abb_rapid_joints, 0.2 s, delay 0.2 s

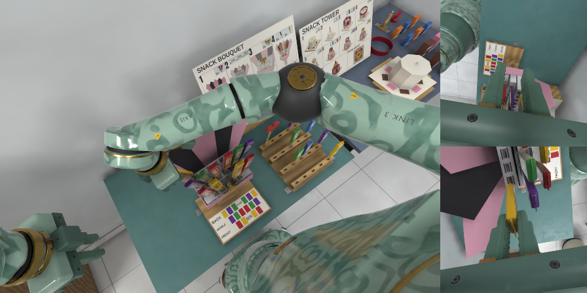R joints 90 -19 -102 55 -122 108 129, 429 113 351, 0 -17 -99, -100 0 0, 12. L joints 101 76 -96 122 131 -100 -14, 358 313 437, 1 -18 -98, 100 -1 1, 22. Torso joints 496. Base. Camera 190 105 905, 38 -21 -90, -58 -82 -5
T_ROB_R: MoveAbsJ [90.0,-18.6,-102.2,54.7,-121.9,107.7,128.8], vmax, fine, tool0;
T_ROB_R: g_MoveTo 11.7;
T_ROB_L: MoveAbsJ [101.1,75.9,-96.5,122.0,130.8,-99.7,-14.3], vmax, fine, tool0;
T_ROB_L: g_MoveTo 21.6;
Set_torso [496.2];
Set_base [0.0,0.0,0.0];

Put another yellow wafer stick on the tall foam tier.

T_ROB_R: MoveAbsJ [90.0,-18.7,-102.2,54.4,-121.9,107.8,128.5], vmax, fine, tool0;
T_ROB_R: g_MoveTo 26.7;
Set_base [0.0,0.1,0.0];
